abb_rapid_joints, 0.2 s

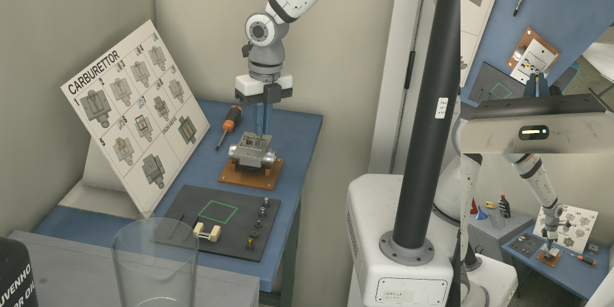R joints -63 20 120 0 40 -146, 262 389 106, 0 0 -100, 47 -88 0, 6. Torso joints 520. Base. Camera -892 428 699, 87 2 -49, 3 -100 2
MoveAbsJ [-62.6,19.8,120.1,0.0,40.0,-145.8], vmax, fine, tool0;
g_MoveTo 5.6;
Set_torso [520.4];
Set_base [0.0,0.0,0.0];

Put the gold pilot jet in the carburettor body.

MoveAbsJ [-62.5,20.3,120.2,0.0,39.4,-145.8], vmax, fine, tool0;
g_MoveTo 0.2;
